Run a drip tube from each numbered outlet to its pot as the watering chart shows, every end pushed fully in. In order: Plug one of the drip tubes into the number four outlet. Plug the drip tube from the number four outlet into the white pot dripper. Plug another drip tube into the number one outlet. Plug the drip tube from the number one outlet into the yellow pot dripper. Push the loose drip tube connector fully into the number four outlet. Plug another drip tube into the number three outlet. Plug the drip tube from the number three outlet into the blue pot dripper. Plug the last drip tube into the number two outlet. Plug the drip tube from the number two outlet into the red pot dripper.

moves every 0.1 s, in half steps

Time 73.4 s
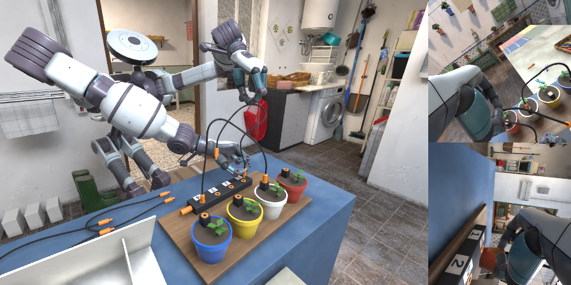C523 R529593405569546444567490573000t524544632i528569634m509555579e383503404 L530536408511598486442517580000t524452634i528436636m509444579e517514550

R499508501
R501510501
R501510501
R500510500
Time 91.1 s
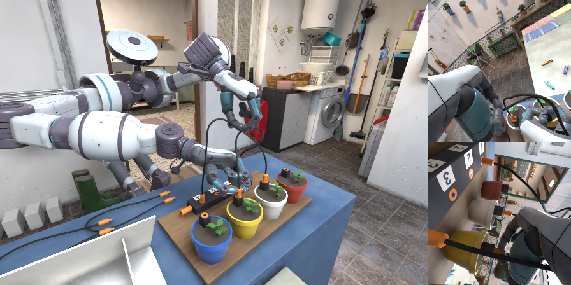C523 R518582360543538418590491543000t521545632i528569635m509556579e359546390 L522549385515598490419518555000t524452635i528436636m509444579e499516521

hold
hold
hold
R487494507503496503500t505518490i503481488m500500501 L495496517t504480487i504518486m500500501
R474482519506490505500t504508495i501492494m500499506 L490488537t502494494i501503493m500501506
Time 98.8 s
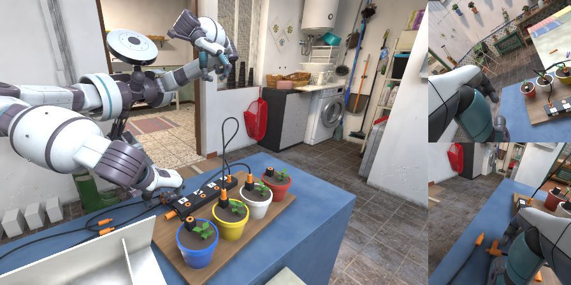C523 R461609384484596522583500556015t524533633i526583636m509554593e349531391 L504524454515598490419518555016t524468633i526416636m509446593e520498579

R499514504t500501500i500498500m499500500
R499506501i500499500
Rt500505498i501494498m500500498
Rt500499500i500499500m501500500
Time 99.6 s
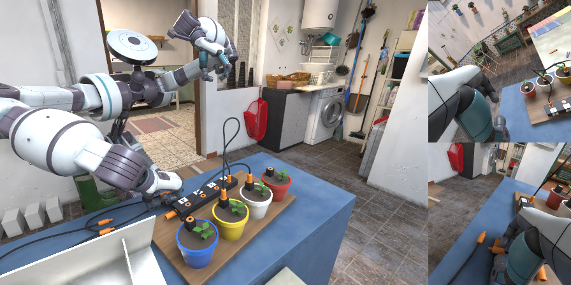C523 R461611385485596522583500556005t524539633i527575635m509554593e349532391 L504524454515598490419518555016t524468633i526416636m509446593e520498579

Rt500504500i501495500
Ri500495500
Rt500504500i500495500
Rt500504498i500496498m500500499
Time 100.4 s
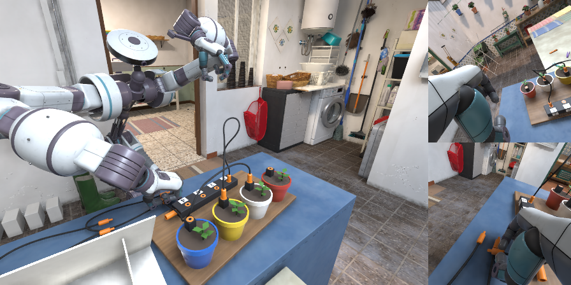C523 R461611385485596522583500556000t525543633i527569635m509554589e349532391 L504524454515598490419518555016t524468633i526416636m509446593e520498579

Rt502516493i503485492m500500496
Rt501512495i502489494m500500496
Rt501509496i502491496m500500496
Ri502491495m500500496
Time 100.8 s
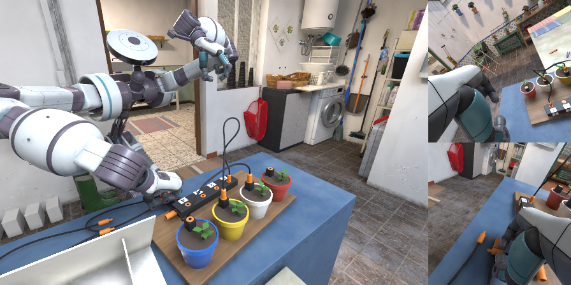C523 R461611385485596522583500556000t524544633i527569635m509554583e349532391 L504524454515598490419518555016t524468633i526416636m509446593e520498579

R500496500m500500496
R500480500
R501458501497500497500m500501498
R503438503483500486500
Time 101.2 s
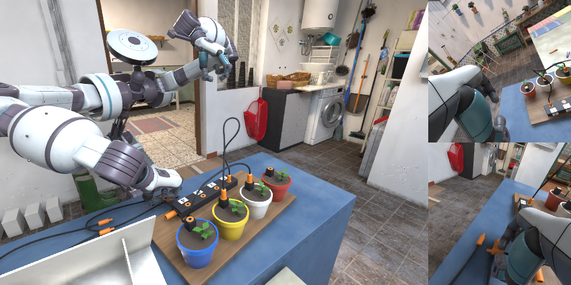C523 R461607385485596522583500556000t524543633i528569635m509555579e348530391 L504524454515598490419518555016t524468633i526416636m509446593e520498579

R506430503468498478500
R507434504461498471500t501511495i501490495
R514444502458498469500t501509495i501491495
R518456501457498467500
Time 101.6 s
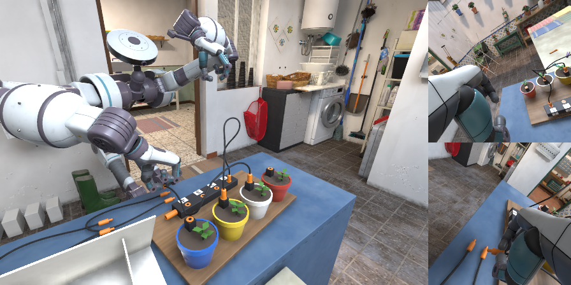C523 R464594384502600497582500557000t524544633i527569635m509555579e336526394 L504524454515598490419518555016t524468633i526416636m509446593e520498579

R523462499458498466500t501512495i502489494e445508509
R524466498459496467500t502514493i503487492e452514507
R525470496459496467500t502516492i503485491
R530474495458496466500t503518490i503483489
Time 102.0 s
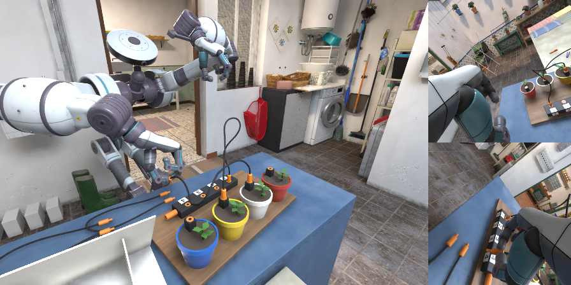C523 R470587383524592469581499559000t524544633i530568635m509555579e327528395 L504524454515598490419518555016t524468633i526416636m509446593e520498579

R531482491459498464500t503516491i500485491
R535494483459496464500t503518491i502483490
R537504475459496464500t503519489i504482488
R536522468464496468500t503520488i504481487
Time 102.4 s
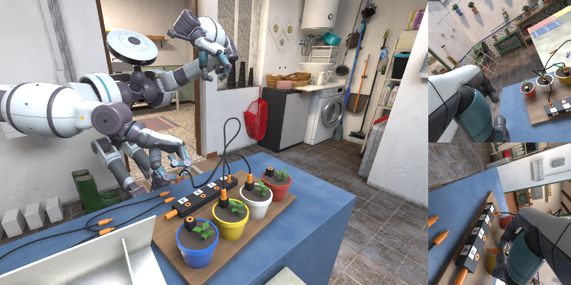C523 R477584379545572446579497561000t524544633i528568635m509555579e323530396 L504524454515598490419518555016t524468633i526416636m509446593e520498579

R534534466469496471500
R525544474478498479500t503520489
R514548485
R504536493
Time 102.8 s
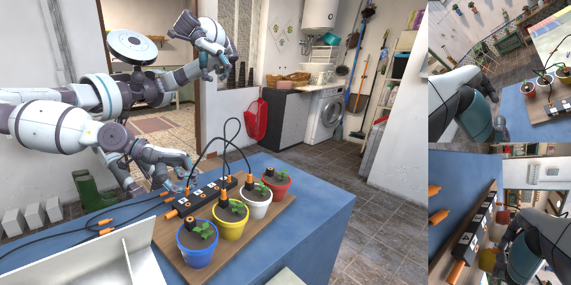C523 R483589373554556438578495563000t524544633i527568635m509555579e324534395 L504524454515598490419518555016t524468633i526416636m509446593e520498579

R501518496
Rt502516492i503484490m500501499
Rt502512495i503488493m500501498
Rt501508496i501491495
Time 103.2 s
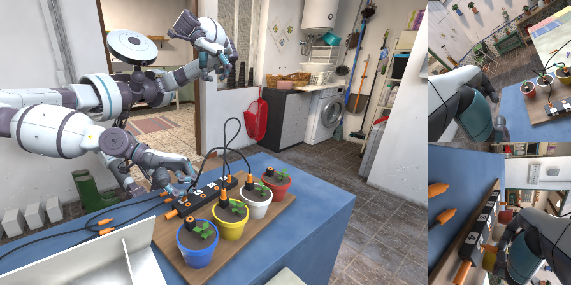C523 R483593373554556437578495563000t525548631i530564633m509556578e325535394 L504524454515598490419518555016t524468633i526416636m509446593e520498579

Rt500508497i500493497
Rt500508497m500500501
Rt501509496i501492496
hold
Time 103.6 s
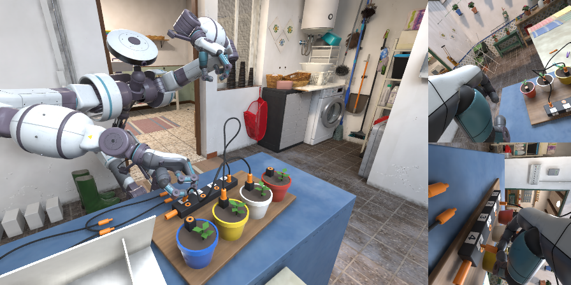C523 R483593373554556437578495563000t525547632i529565634m509556578e325535394 L504524454515598490419518555016t524468633i526416636m509446593e520498579

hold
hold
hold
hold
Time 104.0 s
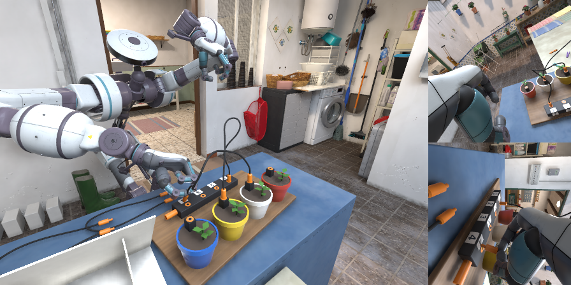C523 R483593373554556437578495563000t524547632i528565634m509556578e325535394 L504524454515598490419518555016t524468633i526416636m509446593e520498579

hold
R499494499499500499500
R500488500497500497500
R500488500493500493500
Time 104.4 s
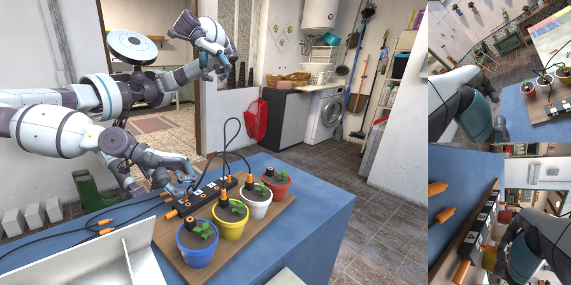C523 R483592373555555437578495563000t524547632i528565634m509556578e324536394 L504524454515598490419518555016t524468633i526416636m509446593e520498579

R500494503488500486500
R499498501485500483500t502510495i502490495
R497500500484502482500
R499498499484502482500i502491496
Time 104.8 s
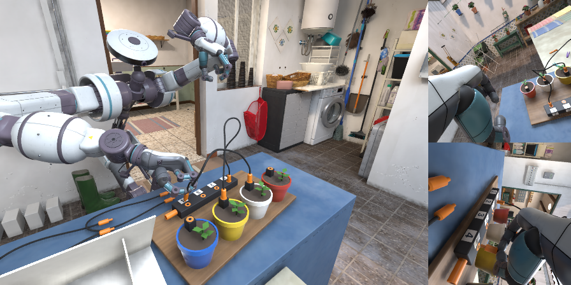C523 R483590373559543432577493563000t524547633i528565635m509556578e321544394 L504524454515598490419518555016t524468633i526416636m509446593e520498579

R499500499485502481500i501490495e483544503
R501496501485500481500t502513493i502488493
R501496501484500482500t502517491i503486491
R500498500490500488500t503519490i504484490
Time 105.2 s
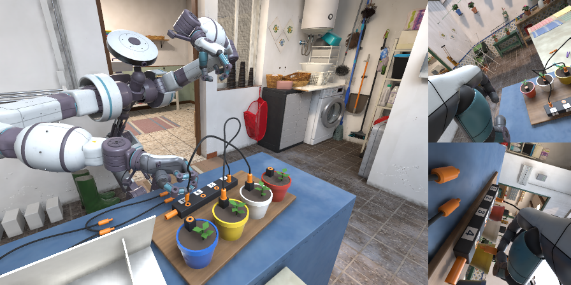C523 R484589372563529428577490563000t524546634i528564635m509556578e318553395 L504524454515598490419518555016t524468633i526416636m509446593e520499579

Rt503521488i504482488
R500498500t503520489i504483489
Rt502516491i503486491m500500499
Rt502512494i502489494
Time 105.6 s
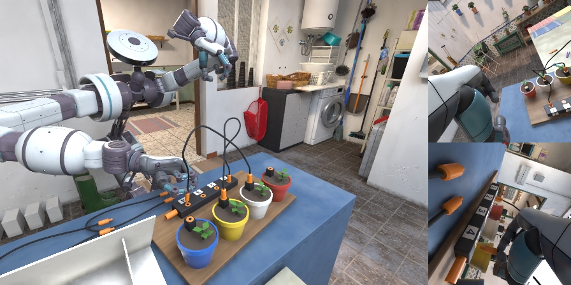C523 R483589372563526427577489563000t524547634i528564635m509556578e317555395 L504524454515598490419518555016t524468633i526416636m509446593e520499579

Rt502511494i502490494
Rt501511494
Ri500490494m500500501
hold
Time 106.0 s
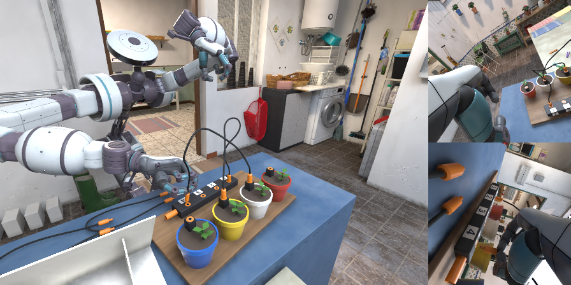C523 R483589372563526427577489563000t525547634i529565635m509556577e318555395 L504524454515598490419518555016t524468633i526416636m509446593e520499579

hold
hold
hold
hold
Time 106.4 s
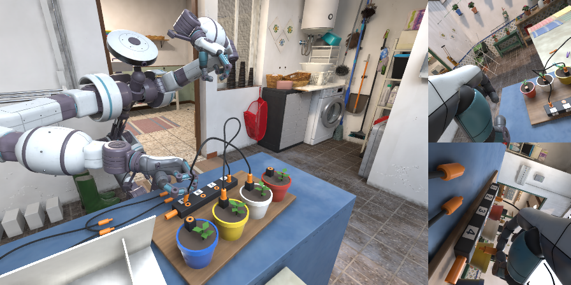C523 R483589372563526427577489563000t525546634i531564635m509556578e318555395 L504524454515598490419518555016t524468633i526416636m509446593e520499579

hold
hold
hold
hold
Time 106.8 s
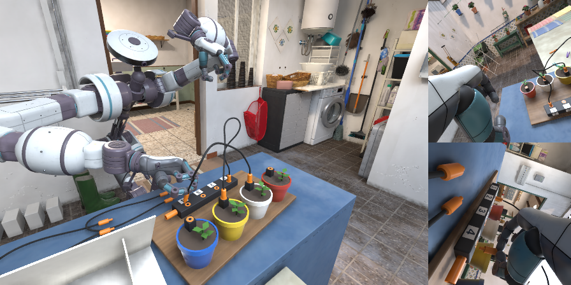C523 R483589372563526427577489563000t525546634i531564635m509557578e318555395 L504524454515598490419518555016t524468633i526416636m509446593e520499579

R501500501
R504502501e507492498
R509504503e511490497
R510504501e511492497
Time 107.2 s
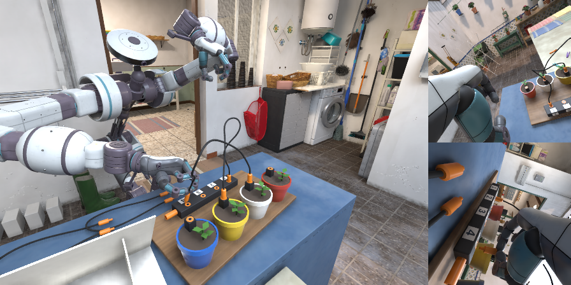C523 R484589372564526427577489563000t525546634i531564635m509556578e319554395 L504524454515598490419518555016t524468633i526416636m509446593e520498579

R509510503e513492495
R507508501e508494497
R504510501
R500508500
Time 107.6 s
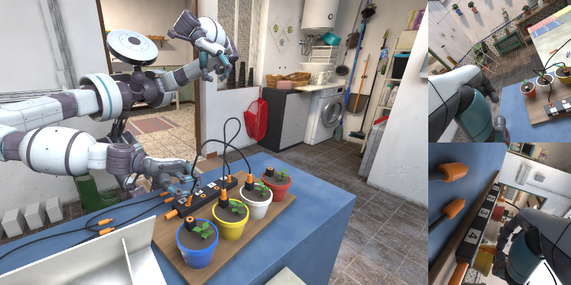C523 R486591373563526427577489563000t525546634i531564635m509557578e320553394 L504524454515598490419518555016t524468633i526416636m509446593e520498579

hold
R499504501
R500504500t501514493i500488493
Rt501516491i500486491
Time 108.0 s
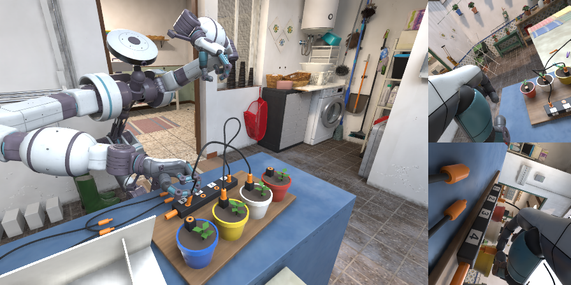C523 R486591373563526427577489563000t525546634i530564635m509557578e320553394 L504524454515598490419518555016t524468633i526416636m509446593e520498579

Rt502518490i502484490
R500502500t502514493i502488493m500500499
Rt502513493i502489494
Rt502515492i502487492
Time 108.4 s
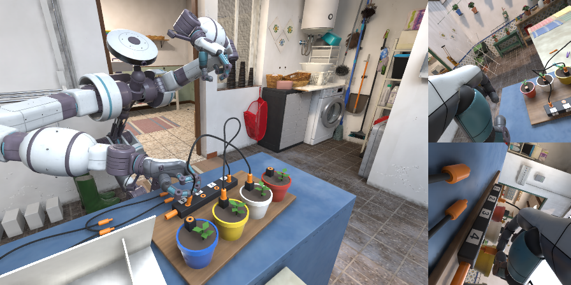C523 R486592373563526427577489563000t525547635i530564636m509557577e321553394 L504524454515598490419518555016t524468633i526416636m509446593e520498579

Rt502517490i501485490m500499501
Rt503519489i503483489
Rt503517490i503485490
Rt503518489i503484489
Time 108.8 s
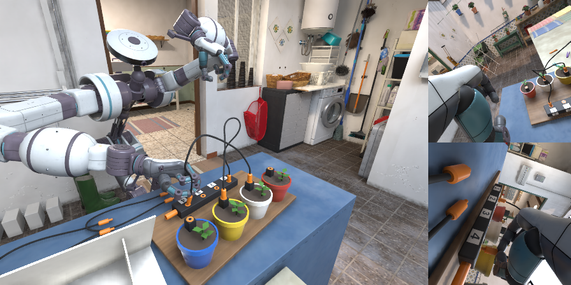C523 R486592373563526427577489563000t524547634i528564635m509556578e320553394 L504524454515598490419518555016t524468633i526416636m509446593e520498579

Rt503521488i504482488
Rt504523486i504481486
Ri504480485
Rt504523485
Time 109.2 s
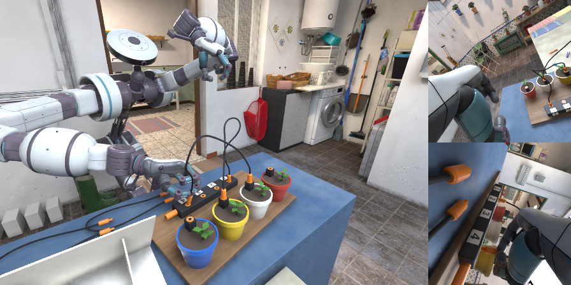C523 R486592373563526427577489563000t524547634i528564635m509556578e320553394 L504524454515598490419518555016t524468633i526416636m509446593e520498579

hold
R499500501
R496500502e497490500
R493500502
R492500500
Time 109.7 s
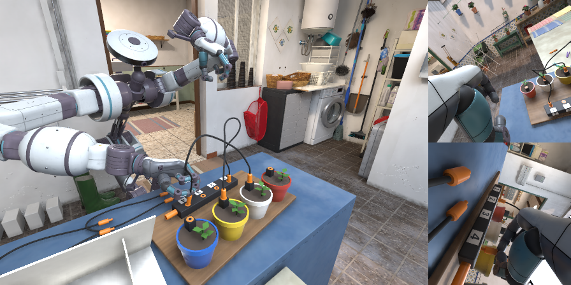C523 R485592373563526427577489563000t524547634i528564635m509556578e320552394 L504524454515598490419518555016t524468633i526416636m509446593e520499579

R490500502
R490500502e492492503
R493502502e496490502
R497504500e503490500
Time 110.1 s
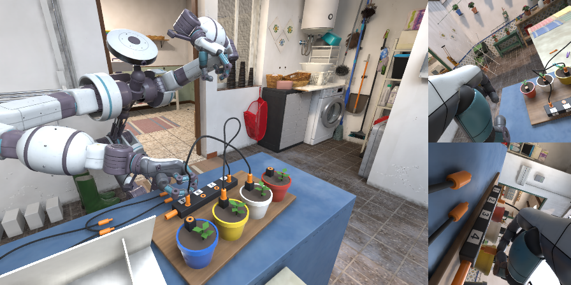C523 R483591374563526427577489563000t524547634i528564635m509556578e319551395 L504524454515598490419518555016t524468633i526416636m509446593e520498579

R499510501t503520488i504483488
R500508500i504483489
R499510499t503521487i504481487
R499510499t504523485i505479485
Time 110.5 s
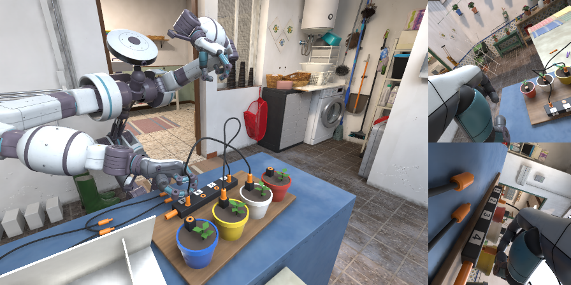C523 R483592374563526427577489563000t524547634i528564636m509556578e319551395 L504524454515598490419518555016t524468633i526416636m509446593e520498579

R500512500
R500512500
R499514499
R499516499
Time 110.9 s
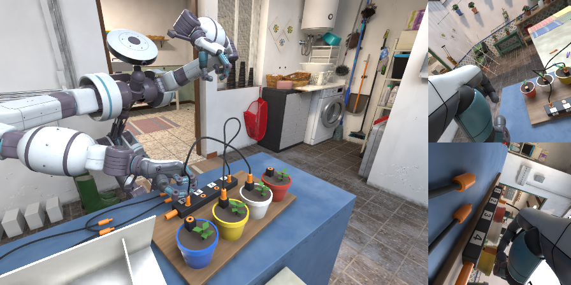C523 R483593374564525427577489563000t524547634i528564635m509556578e319551395 L504524455515598490419518555016t524468633i526416636m509446593e520498579

R499518499
R499520499e504494498
R501500499500500500500e500496500
R500494500e496502502
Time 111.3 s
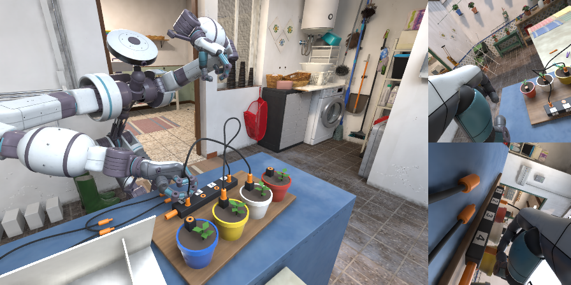C523 R483594374563526427577489563000t524547634i528564635m509556578e319550395 L504524454515598490419518555016t524468633i526416636m509446593e520498579

hold
hold
hold
hold
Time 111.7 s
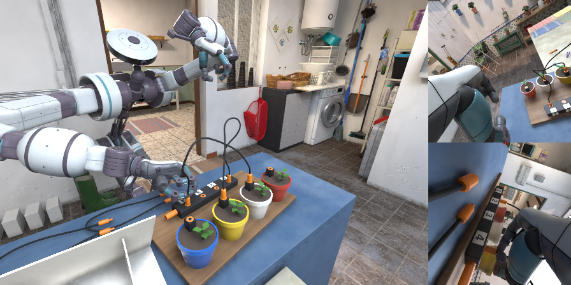C523 R483594374563526427577489563000t524547634i528564635m509556578e319551395 L504524454515598490419518555016t524468633i526416636m509446593e520498579

hold
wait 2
R500498500
Rt504522486i505481486m500500501
R497500500501500501500t502512492i502492493m500499505
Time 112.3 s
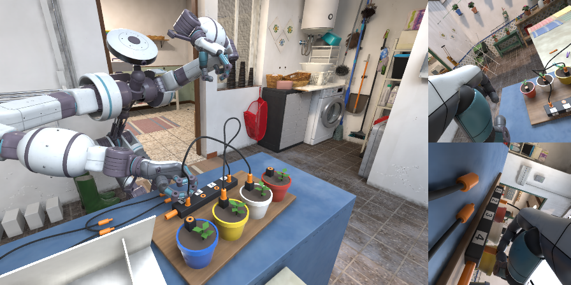C523 R483594373564525427577489563000t524547634i528564635m509555579e319551395 L504524454515598490419518555016t524468633i526416636m509446593e520498579

Rt501498497i499507498m500498509
Rt500490499i498515500m500499508
Rt500489500i498515501
Rt500492501i499509501m500500503
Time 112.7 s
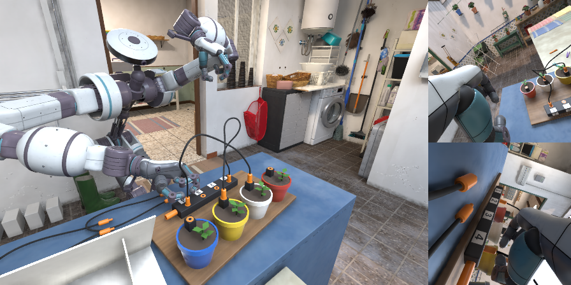C523 R483593373563526427577489563008t524538633i526579635m509554588e319551395 L504524454515598490419518555016t524468633i526416636m509446593e520498579

Rt500498500i500502500m500500505
hold
R496500504m500501503
R482492516
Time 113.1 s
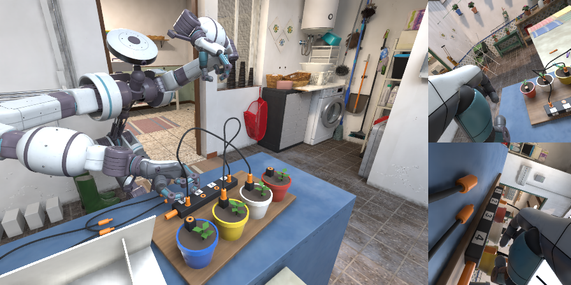C523 R482593374563526427577489563009t524537633i526580635m509554593e318551395 L504524454515598490419518555016t524468633i526416636m509446593e520498579

R463486528
R439484533504494504500
R431486529506490508500
R450492516506490508500
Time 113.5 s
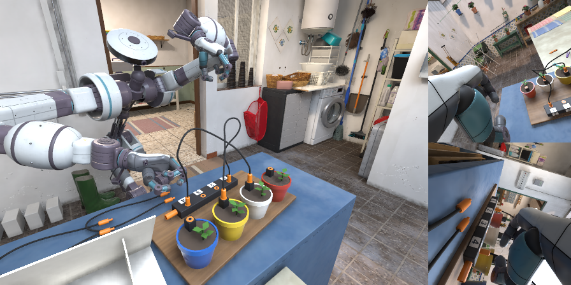C523 R471591380565530430575490566010t524537633i526580635m509554593e307549399 L504524454515598490419518555016t524468633i526416636m509446593e520498579

R478498506504492507500
R494502500504494504500
R496500499504494504500
R492500500504494504500
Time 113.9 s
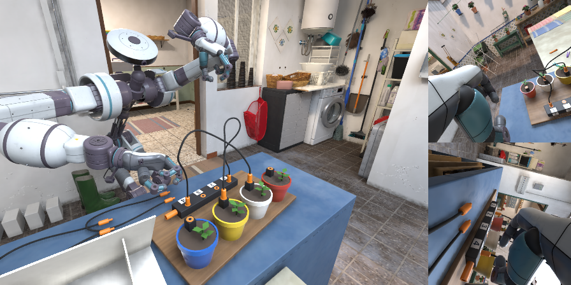C523 R469591381567534434572491569010t524537633i526580635m509554593e304548401 L504524454515598490419518555016t524468633i526416636m509446593e520498579

R492498503504494504500
R492500503503494506500e496492502
R494500500503496506500e496488502 Le500502500
R493498499503496503500
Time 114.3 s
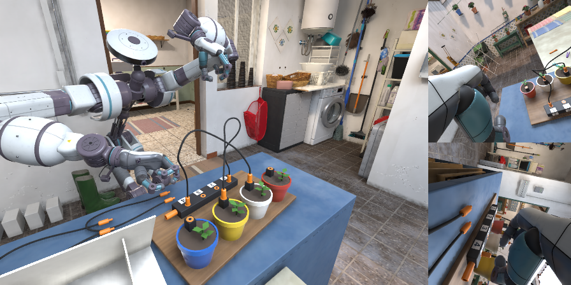C523 R467591381568538438570491571010t524537633i526580635m509554593e302546401 L504524454515598490419518555016t524468633i526416636m509446593e520498579

R497498506503494503500
R500500511504492504500
R499502510504492504500
R491498497504494504500
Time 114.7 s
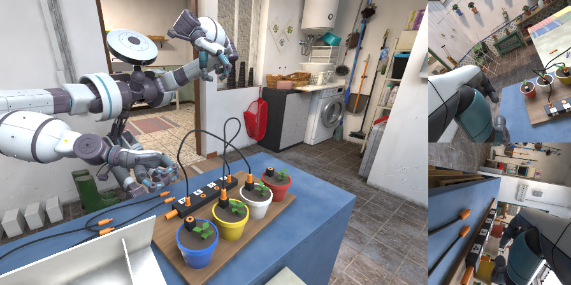C523 R467591383571540442566491575010t524537633i526580635m509554593e303539401 L504524454515598490419518555016t524468633i526416636m509446593e520498579

R484496491503496506500e512418508
R481494491504494507500e529376513
R479498494506490511500e549344521
R480496495507486513500e563342527
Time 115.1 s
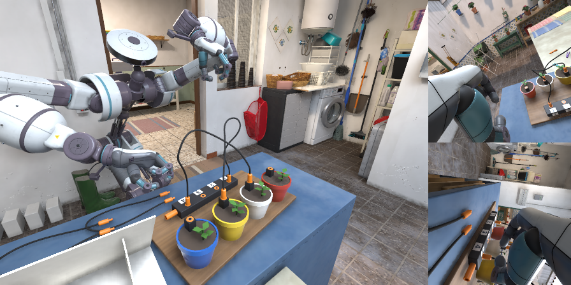C523 R463590382572546448562491578010t524537633i526580635m509555593e308517404 L504524454515598490419518555016t524468633i526416636m509446593e520498579

R480498498508484515500e566366529
R480500501509482517500e573380531
R474500498510476521500e589382534
R470500499512468528500e601390535
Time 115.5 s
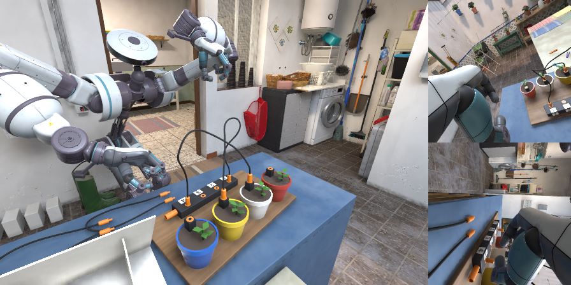C523 R458589382573556461551493585010t524537633i526580635m509555593e322492410 L504524454515598490419518555016t524468633i526416636m509446593e520498579

R467500500512464534500e616404535
R467502500512462536500e611430528
R470504499511462538500e594460514
R469506498510462539500e572488499
